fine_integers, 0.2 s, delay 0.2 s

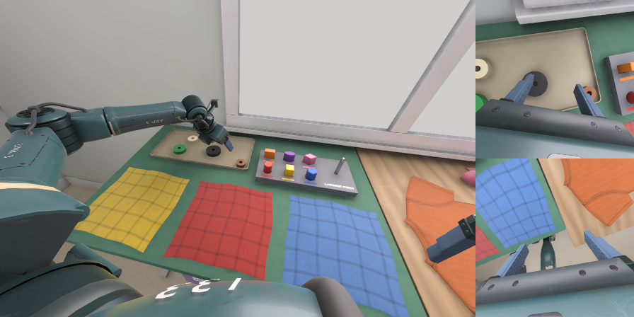R 328 -257 965, 0 0 -100, 0 -100 0, 110. L 581 317 845, 49 -9 -87, -20 -98 -1, 80. Base. Head 24 41. Camera 106 34 1250, 69 31 -66, 41 -91 0
32814,-25677,96532,-31412,1,-7,11000,58113,31720,84450,29857,-3040,7940,7969,0,0,0,4215,7197

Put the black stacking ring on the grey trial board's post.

32809,-25674,96522,-31417,-1,-3,11000,58661,36101,83451,29731,-3457,7888,7971,1,4,-2,4209,7198
